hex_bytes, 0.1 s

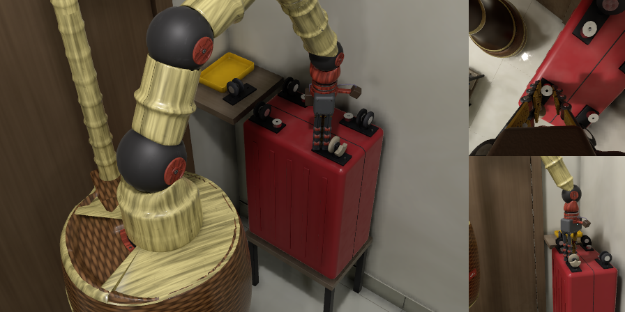R 173 1171 1279, 0 100 0, 7 0 100, 24. Camera 1206, -4 69 72, 100 5 0

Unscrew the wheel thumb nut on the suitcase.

8018057FF80280161DBDD
